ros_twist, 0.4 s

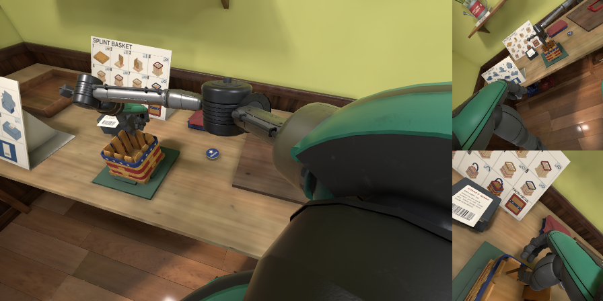R 643 -187 130, -2 2 -100, 48 -88 -2, 19, tips 15 30 125, 24 64 126, 7 64 125, -10 40 65, -21 40 57. L 361 457 487, 0 1 -100, -66 75 1, 96, tips 15 12 123, 21 -106 124, 4 -106 125, -13 -107 122, -28 -104 102. Base. Head -44 45. Camera 85 -56 567, 47 -49 -73, -69 -72 4

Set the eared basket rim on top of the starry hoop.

right_twist: {linear: {x: -0.077, y: -0.091, z: 0.103}, angular: {x: 0.00, y: -0.01, z: 0.33}}
right_gripper: {position: 0.023}
right_thumb: {thumb_x: 0.000, thumb_y: -0.007, thumb_z: 0.000}
right_index: {index_x: 0.000, index_y: 0.004, index_z: 0.000}
right_middle: {middle_x: 0.000, middle_y: 0.004, middle_z: 0.000}
right_ring: {ring_x: 0.000, ring_y: 0.000, ring_z: 0.000}
right_little: {little_x: 0.000, little_y: 0.000, little_z: 0.003}
left_twist: {linear: {x: 0.000, y: 0.000, z: 0.000}, angular: {x: 0.00, y: 0.00, z: 0.00}}
left_gripper: {position: 0.096}
left_thumb: {thumb_x: 0.000, thumb_y: 0.000, thumb_z: 0.000}
left_index: {index_x: 0.000, index_y: 0.000, index_z: 0.000}
left_middle: {middle_x: 0.000, middle_y: 0.000, middle_z: 0.000}
left_ring: {ring_x: 0.000, ring_y: 0.000, ring_z: 0.000}
left_little: {little_x: 0.000, little_y: 0.000, little_z: 0.000}
cmd_vel: {linear: {x: 0.000, y: 0.000}, angular: {z: 0.000}}
head: {pan: 0.00, tilt: 0.00}
